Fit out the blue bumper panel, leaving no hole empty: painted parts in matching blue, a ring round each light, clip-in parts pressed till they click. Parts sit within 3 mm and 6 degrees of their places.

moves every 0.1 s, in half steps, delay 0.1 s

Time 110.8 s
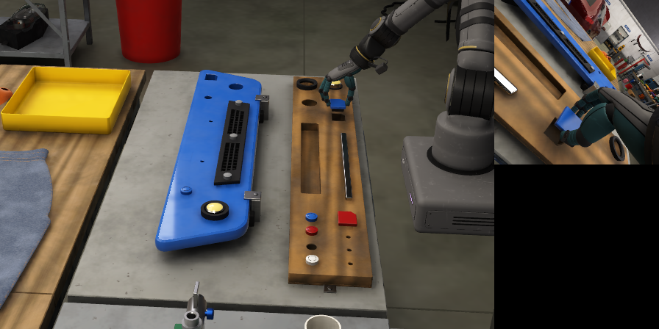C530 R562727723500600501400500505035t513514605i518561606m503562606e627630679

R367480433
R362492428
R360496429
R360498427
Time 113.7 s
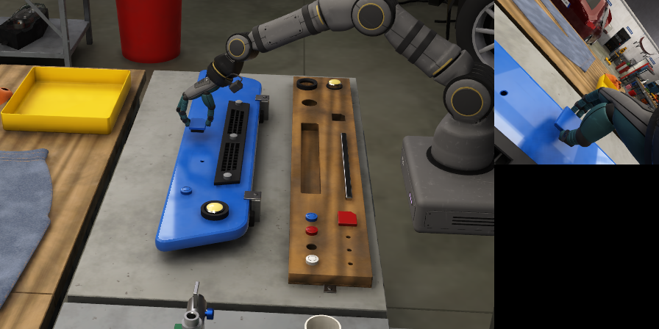C530 R476722680500600501400500505035t514514605i518561606m503562605e571645661

B500457500
B500449500
B500441500
B500435500
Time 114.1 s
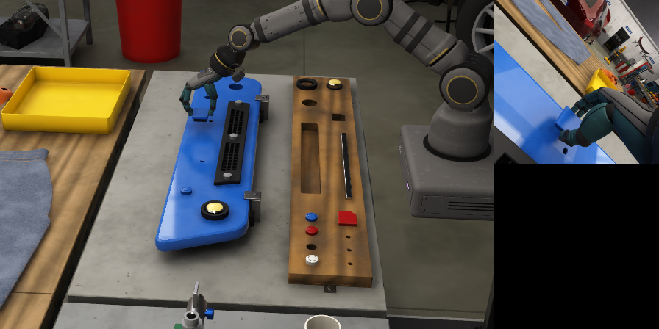C530 R477722696500600500400500505035t514514605i518561606m503562605e572645677

B500430500
B500428500
B500428500
B500430500
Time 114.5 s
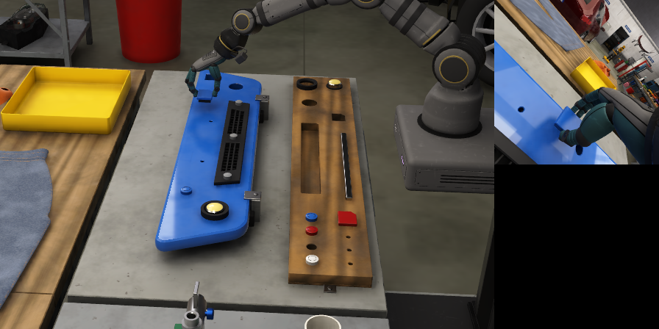C530 R478722724500600500400500505035t514514605i518561606m503562605e574645704

R500498500 B500433500
B500438500
B500445500
B500454500
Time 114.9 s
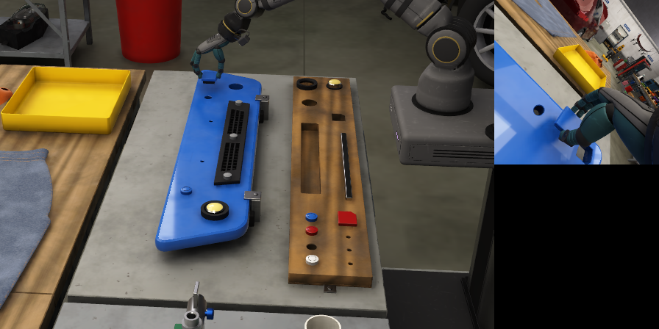C530 R480722752500600500400500505035t514514605i518561606m503562605e575645732

B500464500
B500475500
B500486500
hold
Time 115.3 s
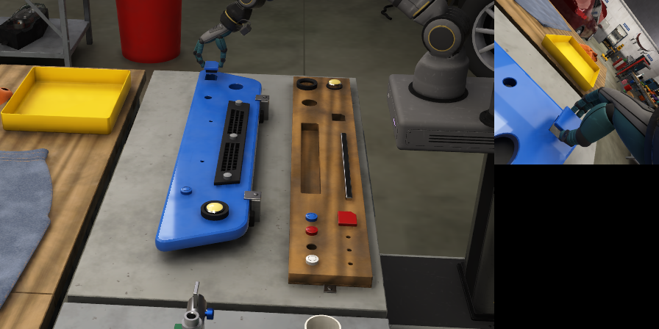C530 R480722768500600500400500505035t514514605i518561606m503562605e576645747

hold
hold
hold
hold
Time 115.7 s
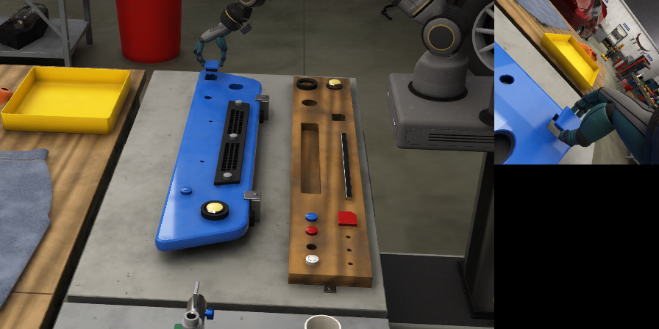C530 R480722768500600500400500505035t514514605i518561606m503562605e576645749

R498518501
R497536499
R497542499
R497536499
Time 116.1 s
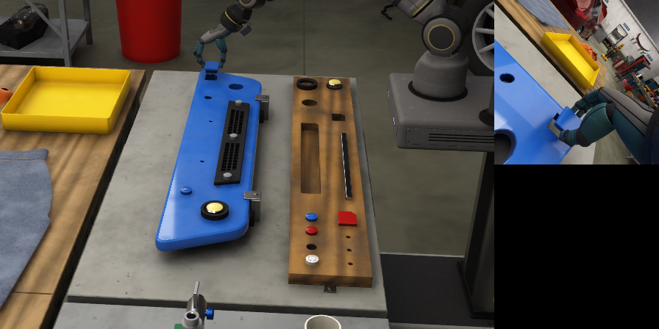C530 R480724768500600500400500505035t514514605i518561606m503562605e576646749

R498524501
R500520500
hold
R500506500t500509498
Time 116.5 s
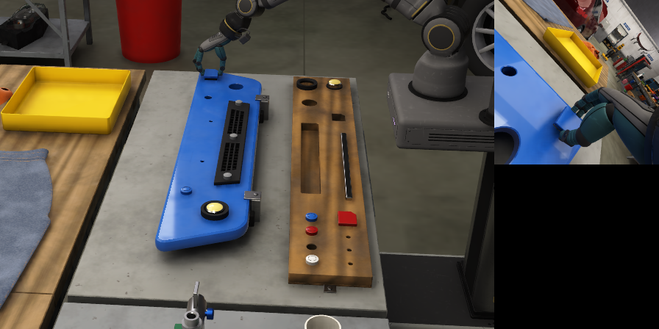C530 R480729768500600500400500505035t514514605i518561606m503562605e574649750

R500502500
hold
hold
R500498500t500505500i499497500m500499500
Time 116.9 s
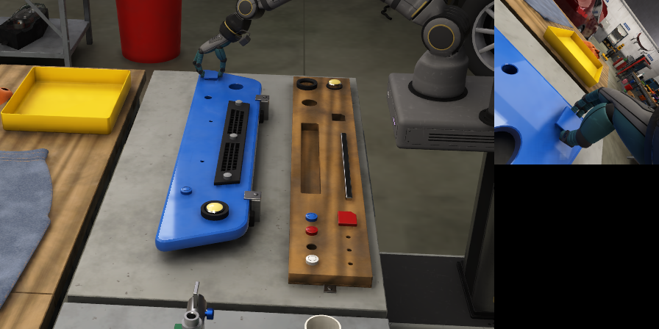C530 R480730768500600500400500505036t513513604i518562606m503562605e574649750

Rt500500501i500501500m500500501
R500496500t500499500m500501500
R500494500t500499500i500501500m500502500
R498486501t500498500i500502500m500503500
R494478501t500497500i500503500m500503500
R478478505t500495500i500508500m500505500
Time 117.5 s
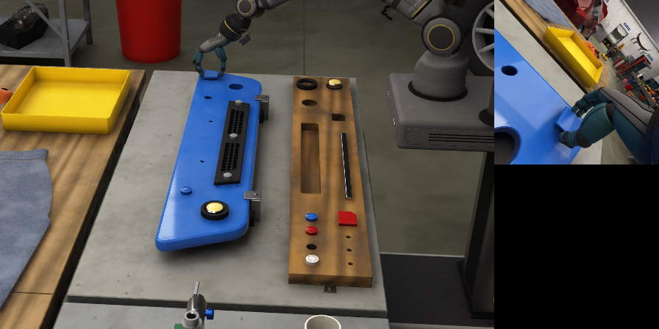C530 R480729768500600500400500505040t513511605i518564606m503565606e574649750

R461484507t500497500i500506500
R456496507t500499500
R463506506
R477516503t500501500
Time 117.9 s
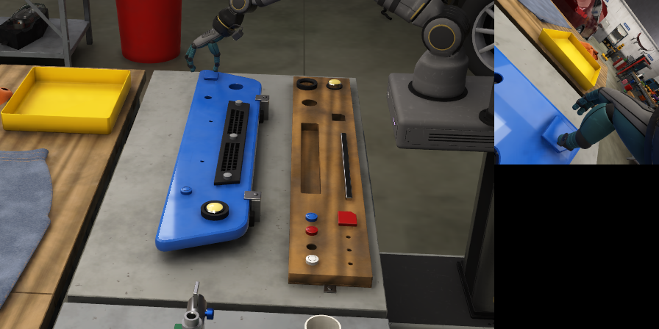C530 R474727769500600500400500505048t513508605i518570606m503569606e572653749

R488522502
R496532502
R501540502
R501542502
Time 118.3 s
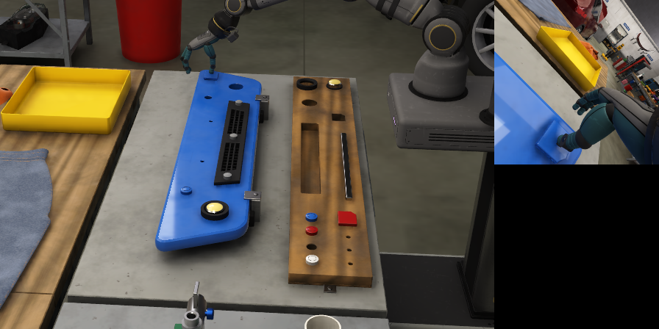C530 R472728769500600500400500505050t513507605i518570606m503569606e570657749

R501536502i500500499
R500510500t499503500
R500486500
R500480500
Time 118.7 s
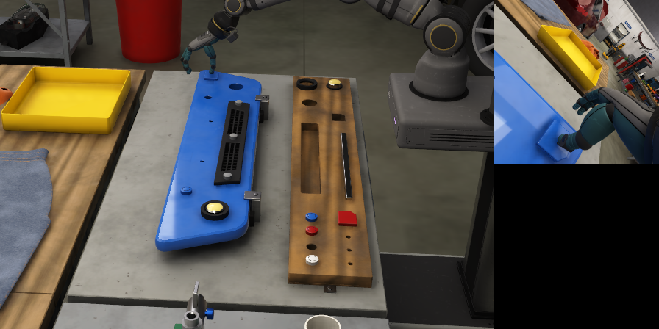C530 R472729769501600500400501505049t513508604i518570605m503569606e569659749

hold
hold
Rt500499500
hold
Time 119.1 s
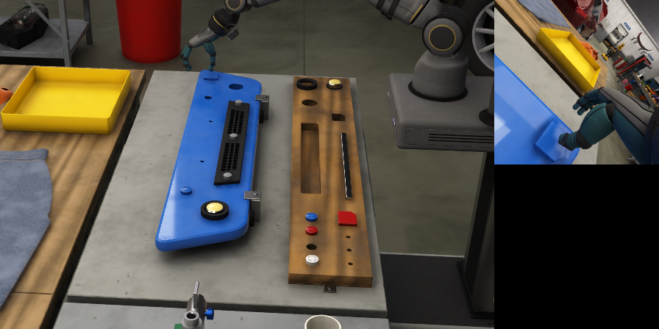C530 R472726769500600500400500505047t512510604i518570605m503569606e570656749

hold
R514490501
R532482501
R563480503
R592486503500498500500
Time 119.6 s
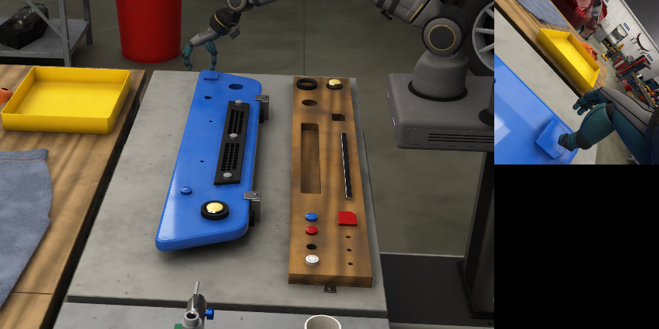C530 R474725770500600500400500505048t512509604i518570605m503569606e571654749

R620494504500494500500
R638496504499490498500
R647498504499486498500
R651498503499486498500
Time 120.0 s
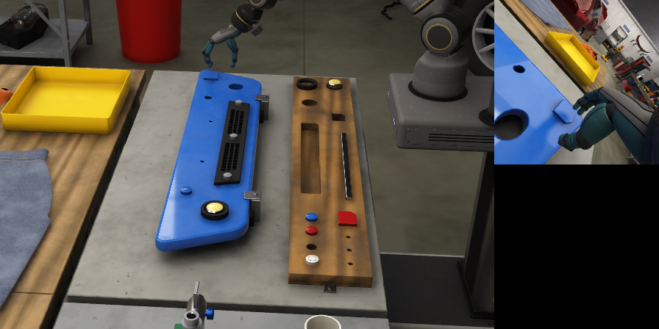C530 R490724770499600500400499503048t512509604i518570605m503569606e583639752

R651500503499484498500
R651500503499484498500
R651500503499484498500
R651500503499486498500
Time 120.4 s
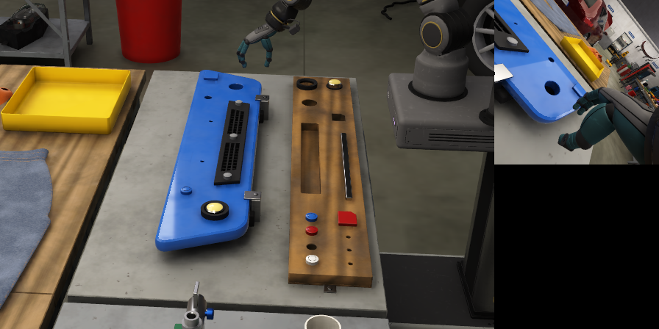C530 R514723771499600500400499495048t512509604i518570605m503569606e600630758

R651500503499486498500
R650500504499486498500
R650502504499484498500
R648506505500484500500
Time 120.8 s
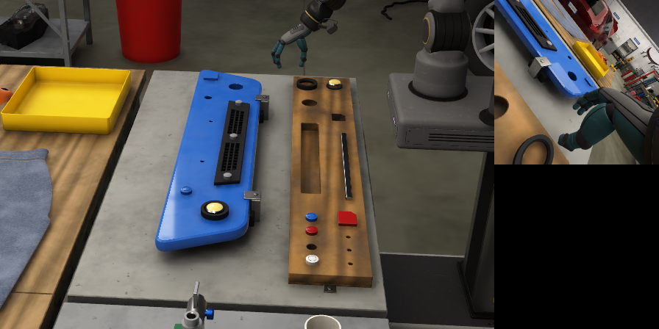C530 R538724771500600500401500488048t512509604i518570605m503569606e619625760

R636514505500488500500
R617524503498490501500
R583532503
R553534501
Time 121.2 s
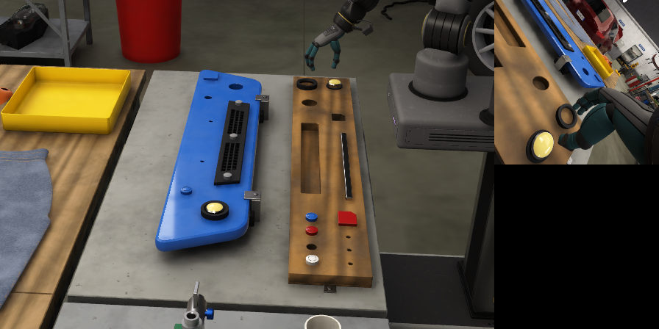C530 R560726772500600501402500481048t512509604i518570605m503569606e637624759

R525526500
hold
hold
hold
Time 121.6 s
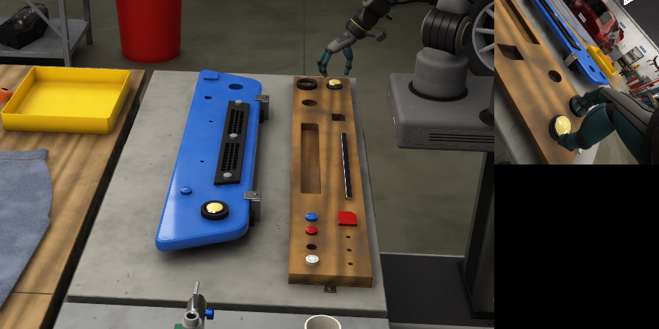C530 R566730772499600500402499479048t512509604i518570605m503569606e642626761

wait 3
R498500501
hold
hold
R496508502
R496518502501500497500
R496532500
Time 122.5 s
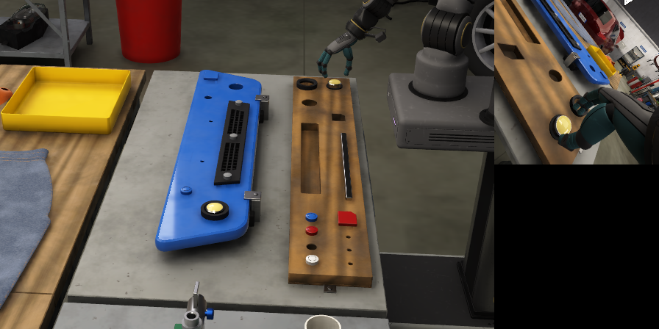C530 R566730772499600500402499479048t512509604i518570605m503569606e641627761

R497540499
R497536499
R498526501
R498514501
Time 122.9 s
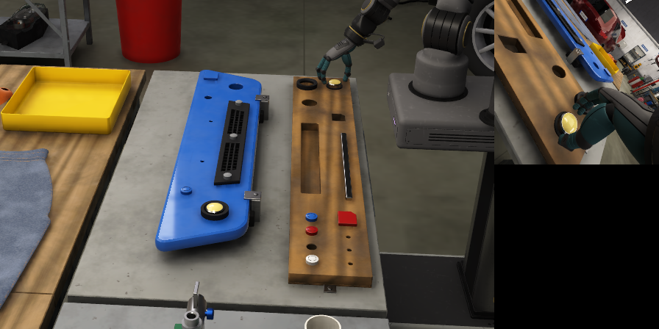C530 R566736772500600500402500479048t512509604i518570605m503569606e640630766

hold
hold
hold
Rt501503500i500497500m500497499
Rt501505500i500495500m500495499
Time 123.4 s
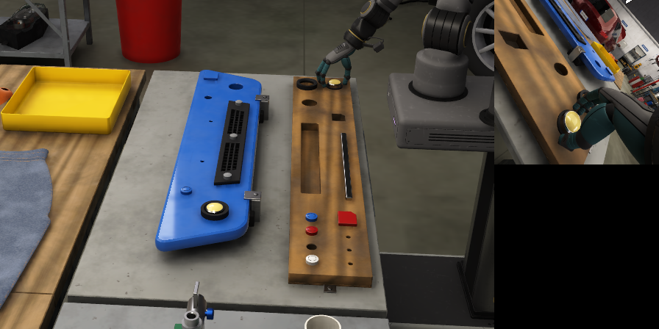C530 R566738772501600500402501479048t512509604i518570605m503569606e640631768

Rt500505500i500495500m500495500
Rt500505500i500495500m500496500
Rt500504500i500495500m500496500
Rt500504500i500496500m500495500
